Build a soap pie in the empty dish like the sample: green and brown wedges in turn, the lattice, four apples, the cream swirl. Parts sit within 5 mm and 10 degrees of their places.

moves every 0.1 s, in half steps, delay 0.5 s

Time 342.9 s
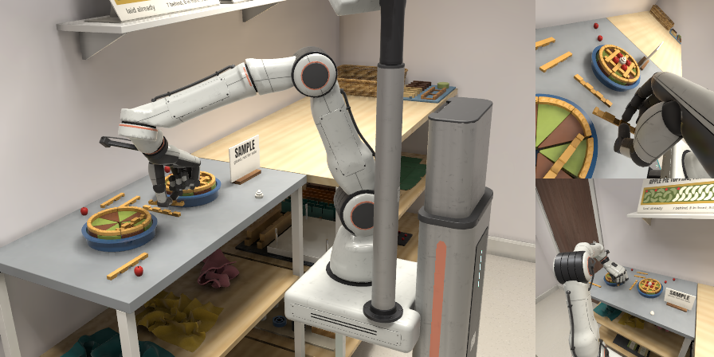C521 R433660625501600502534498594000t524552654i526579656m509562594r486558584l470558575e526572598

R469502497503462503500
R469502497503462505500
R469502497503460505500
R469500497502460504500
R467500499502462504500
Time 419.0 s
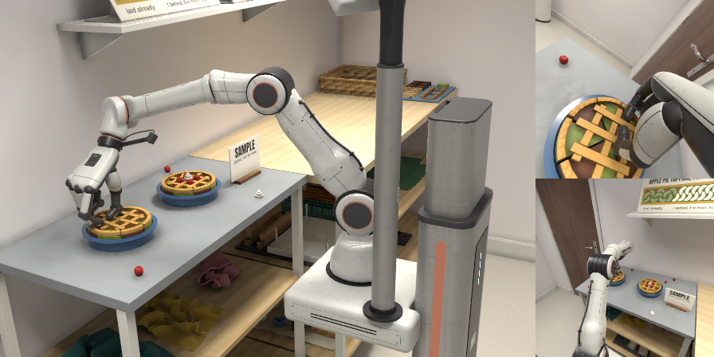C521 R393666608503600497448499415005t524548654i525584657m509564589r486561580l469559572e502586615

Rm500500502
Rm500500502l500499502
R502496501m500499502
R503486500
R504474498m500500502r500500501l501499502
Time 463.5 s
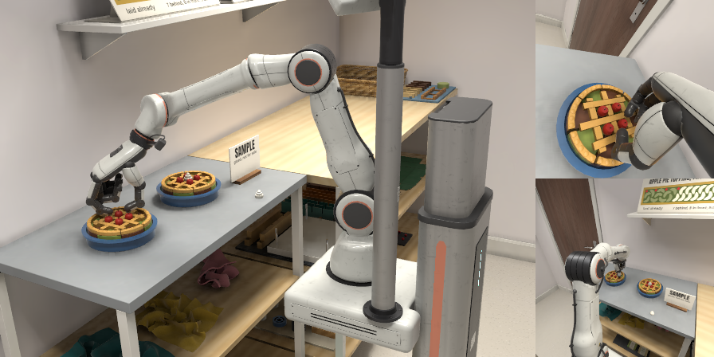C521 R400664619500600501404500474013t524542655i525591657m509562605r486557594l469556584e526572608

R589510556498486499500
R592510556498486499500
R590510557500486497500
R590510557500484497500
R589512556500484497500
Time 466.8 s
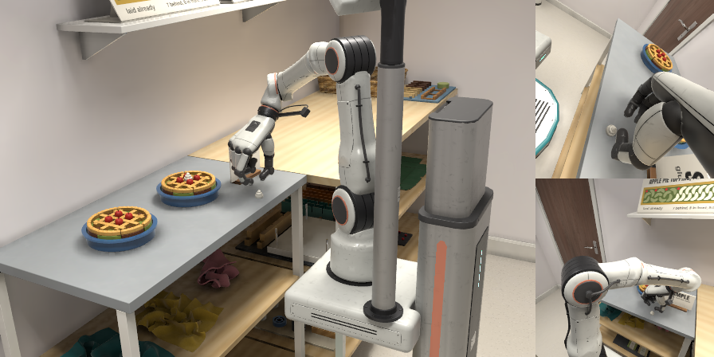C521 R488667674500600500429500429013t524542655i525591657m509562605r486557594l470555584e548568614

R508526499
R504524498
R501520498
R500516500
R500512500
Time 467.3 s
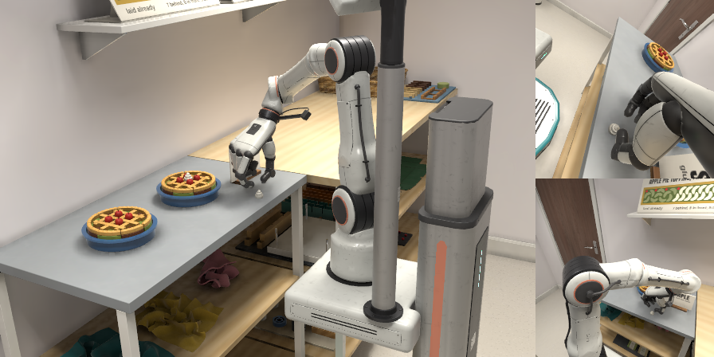C521 R488670674500600500429500430015t524541655i525592657m509562605r486557594l470555584e548569614

hold
R501500498
hold
hold
Rt500503500i500497500
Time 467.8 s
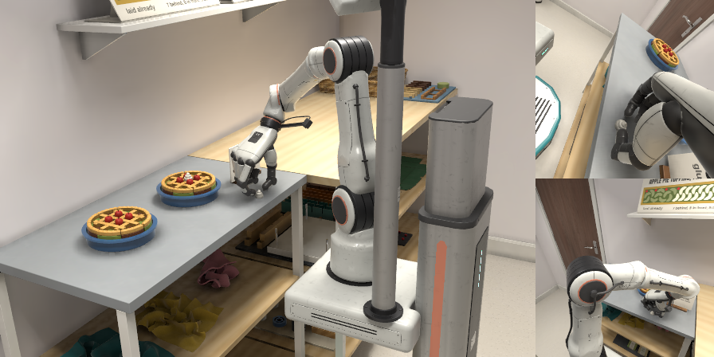C521 R489676675500600500429500429015t524541655i525592657m509562605r486557594l470555584e547569616

Rt500505500i500495500
Rt500505500i500495500
Ri501495500
Rt500502500i501494500
Rt500502500i501494500
Rt500503500i500494500
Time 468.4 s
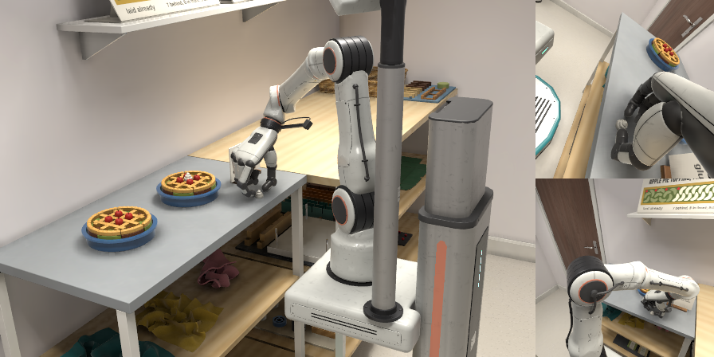C521 R489676674500600500429500429014t524542655i525592657m509562605r486557594l470555584e547569616

Rt500503500i500494500
Rt500504500i501494500
Rt500501499i500498498
Rt501504497i501496496m500500497r500500497l500501497
Rt501506496i501494495m500499495r500500496l501500496
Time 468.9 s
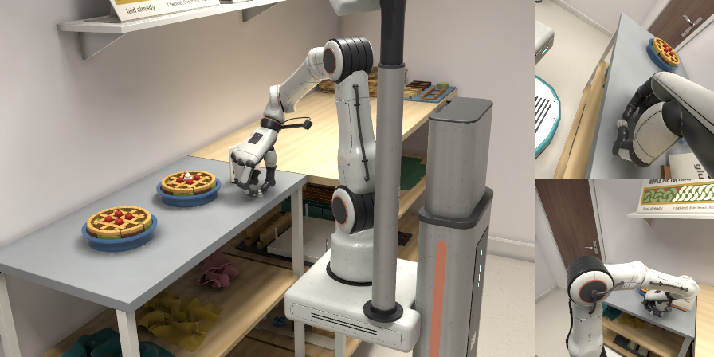C521 R489676674500600500429500429004t524548655i526583657m509562605r486557594l470555584e547569616

Ri501495497r500500496l501501496
Rt501506498i501495498m500500495r500500496l501501496
Rt500504499i500496499m500500495r500500496
Ri500497499m500500496r500501496l500501497
Rm500501497
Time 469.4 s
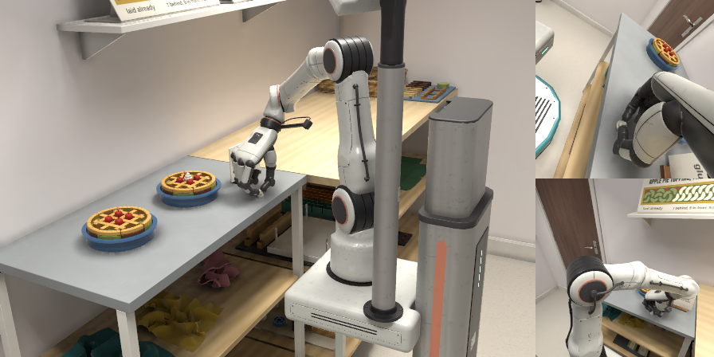C521 R489676674500600500429500429002t524548655i526580657m509562604r486557593l470555584e547569616

R500498500r499502498
R500488500
R498474496500502500500
R486462488500508500500
R470460477500514500500
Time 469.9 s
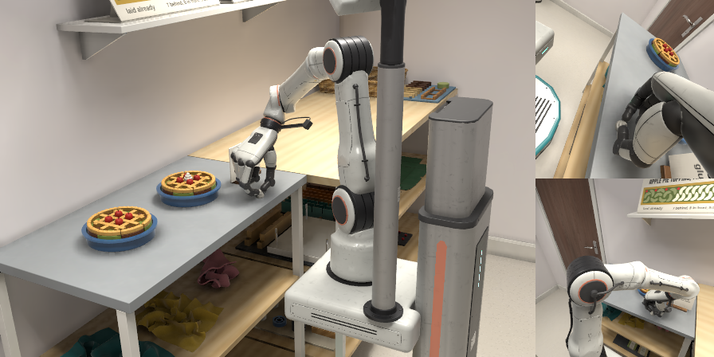C521 R489676674500600500429500429001t524548655i526580657m510561596r486557586l470557577e547569616

R446468462500522500500
R429478448500530500500t501504498
R419484440500536500500t501505498i501496498
R414484438500538503500m500501498r500501498l500501498
R415484439502536504500t501506497i501495497m500501497r500501497
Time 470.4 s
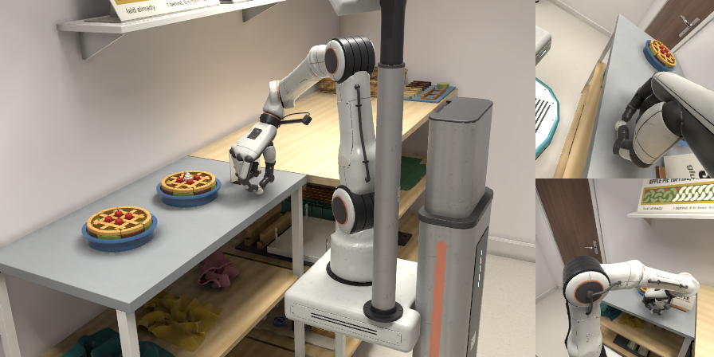C521 R488671673500600500427500431002t524548655i526580657m510562594r486559584l470557576e549568613

R416484438502538504500i501494497m500501496r500501497l500501497
R415482437501538506500t501507497r500501497
R414482438501538506500
R417484441502536504500m500500499
R420486443502534504500r499501499
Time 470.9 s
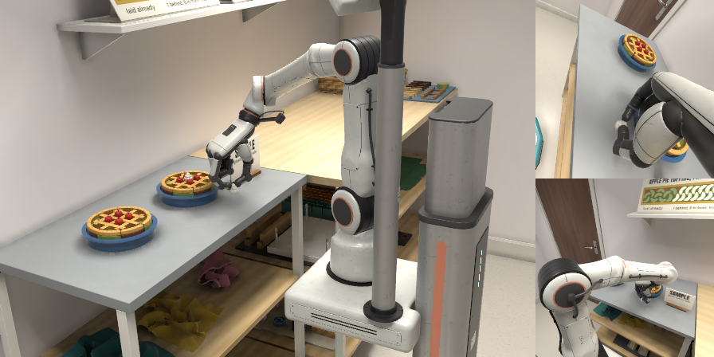C521 R468665660502600500411502454002t524548655i526580657m510563594r486559584l469558576e553567603

R427486447503532505500
R430486449503530505500
R430486449501530506500
R432488451499530504500
R432486454502528504500
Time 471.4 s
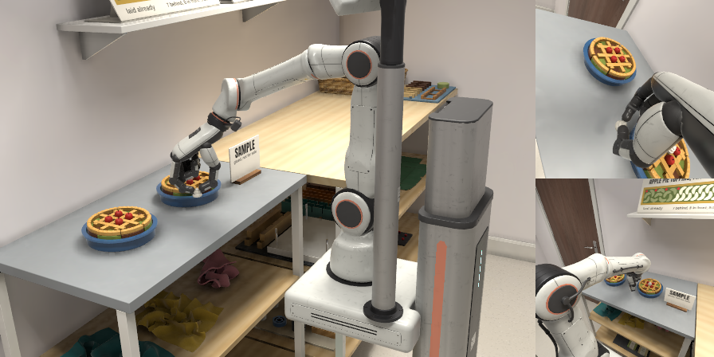C521 R445661644503600500401503488002t525548655i526580657m510564590r486560580l469559573e558567598

R430486452503528503500
R429488448502530501500
R432492451500530503500
R439496457500526503500
R452500467502520501500
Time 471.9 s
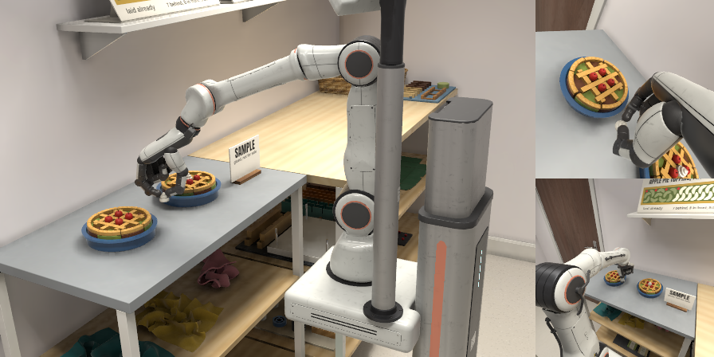C521 R425658630501600499402501517002t525548655i526580657m510564589r485561580l469559573e554567601

R467502477502514501500
R482502487500508503500
R495500496
Ri501495498l500501499
Rt500504498i500497499
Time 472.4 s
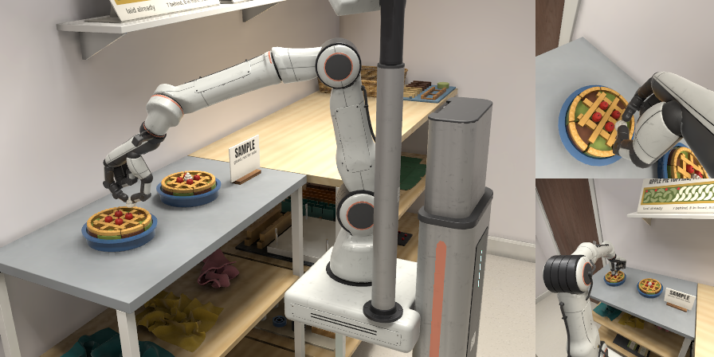C521 R407656617501600500410501543002t525548655i526580657m510564589r485561580l469559573e539569602

Rm500500502r500499502l501499502
Rm499499504r500499503
Rr500499503l501498503
R503496503m500499503r500499502l501499502
hold
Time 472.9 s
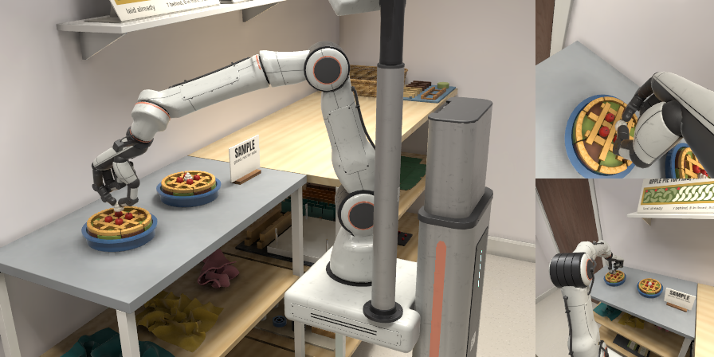C521 R401656614500600500413500550002t525548655i526580657m510564589r485561580l469559572e534570601

hold
hold
R500506500
R497514497
R497518497
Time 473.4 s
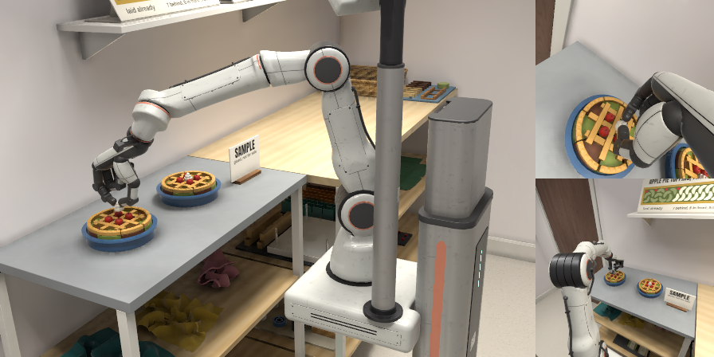C521 R401656614500600500413500549001t524549655i526580658m509562593r485559583l469558575e534570601

R500516500
R502512501
R502510501
R502508501
R504506501
hold
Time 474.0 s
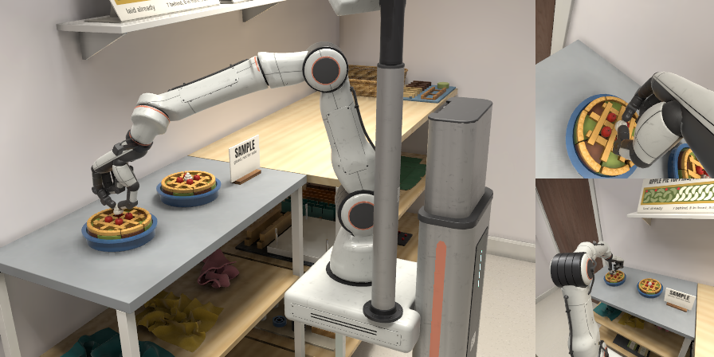C521 R401659614500600500413500549001t524549655i526580658m509562594r486559584l469557576e533570601

hold
R502498501
hold
Rt500502499i500497499r500500501
Rt500501500i500499500r500500501
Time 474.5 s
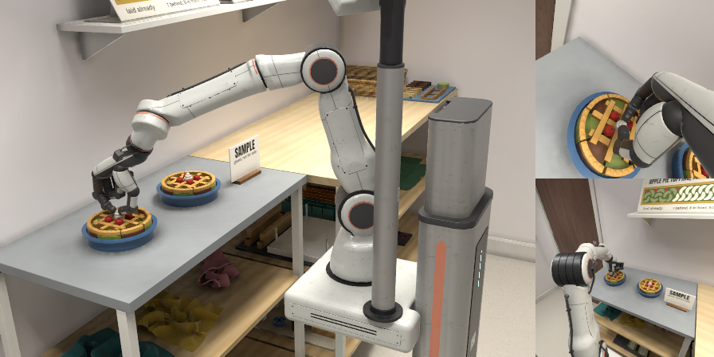C521 R401662614500600500413500549001t524549655i526580658m509562594r486559584l469557576e532570601

Rt500499500i500501500r500500499
Rt500498500i500502500r500500499
Rt500497500i500504500m500500501r500500501l500500501
Rt500493500i499510499m500500503r500499503l500499502
Rt500495500i499508499m500501505r500500505l500500504
Rt500498500m499500508r500501505l500501504
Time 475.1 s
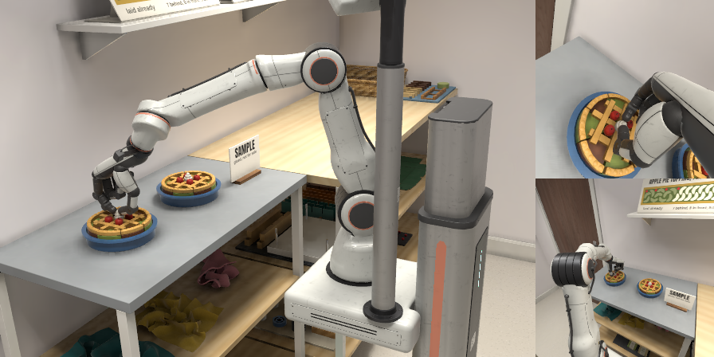C521 R401662614500600500413500549001t524549655i526580658m509562594r486559584l469557576e532570601

Rt500501500m499499507r500501504l500501504
Rm500500503r500500503
Rm500500502l501499502
Rm500500502r500499502
Rm500500502l501499501
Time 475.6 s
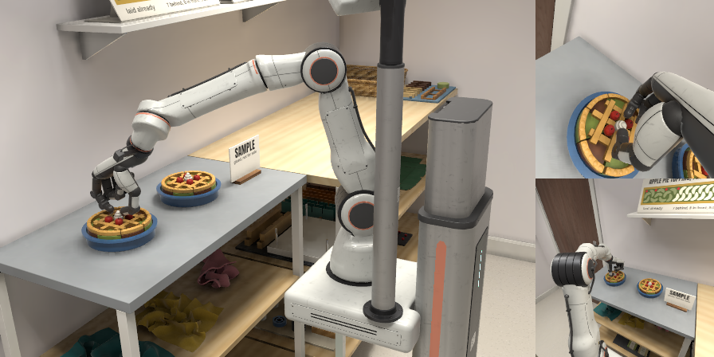C521 R401662614500600500413500549013t524542655i525590657m509563599r486559588l469557579e532570601

Rr500499501l501499501
Rr500499501
R503496500t500497500i500502500r500499501l501499501
R503482500t500491500i499508499
R502466501t500490500i499509499
R507448504t499494500
R519436508
R548434517
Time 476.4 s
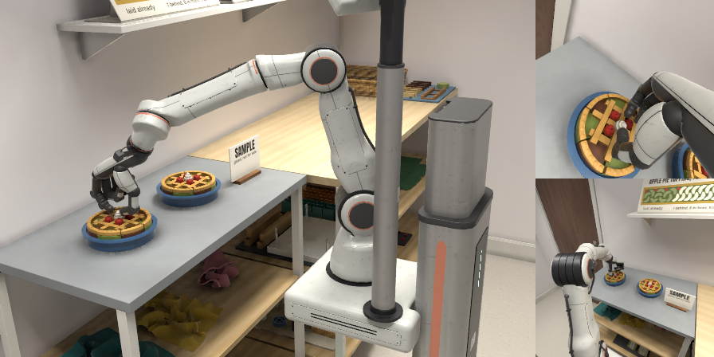C521 R401662614500600500413500549012t524543655i525591657m509562605r486558593l470556584e532570601

R575440526
R587446531
R588450532
R579458527
R565466523
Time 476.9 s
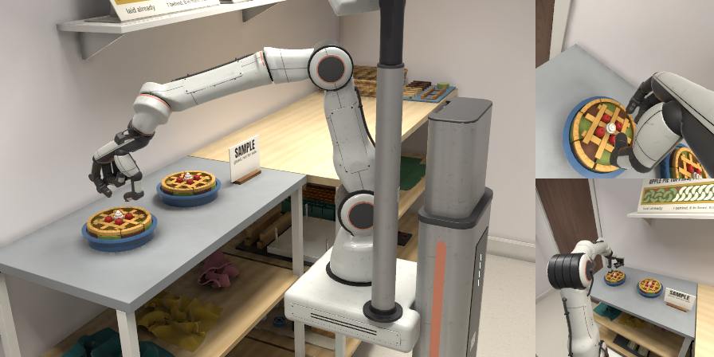C521 R403650615499600500413499549026t523534655i524600656m509562605r486557594l470555585e536569601

R546476517
R531484513
R515492507
hold
R502500501
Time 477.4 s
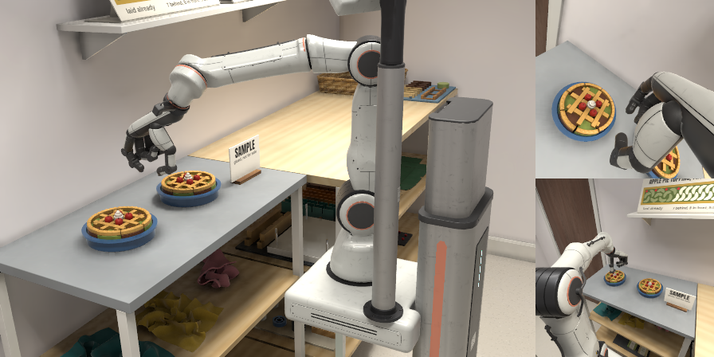C521 R425637622498600500413498549026t523534655i524600656m509562605r486557594l470555585e558567600

hold
hold
hold
hold
hold
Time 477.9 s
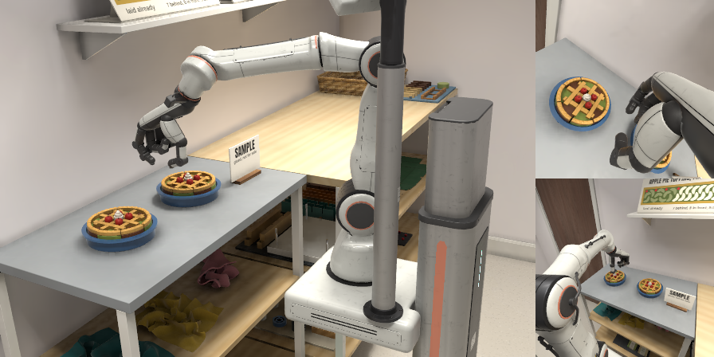C521 R430634624499600500413499549026t523534655i524600656m509562605r486557594l470555585e565568599

hold
hold
hold
hold
hold
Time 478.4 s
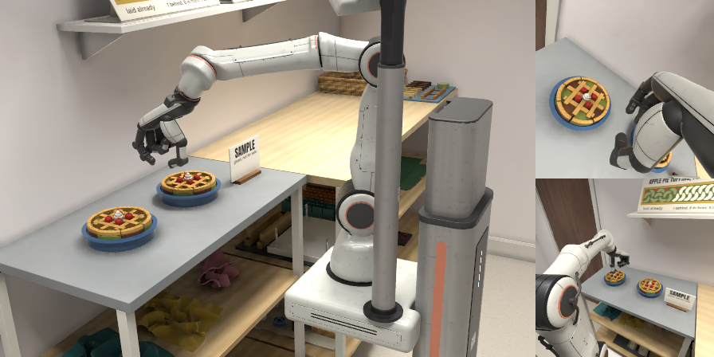C521 R430634624500600500413500549026t523534655i524600656m509562605r486557594l470555585e564568599

hold
hold
hold
hold
hold
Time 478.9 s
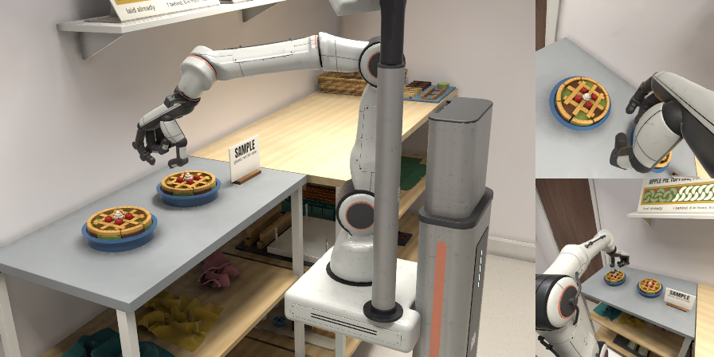C521 R430634624500600500413500549026t523534655i524600656m509562605r486557594l470555585e564568599

done
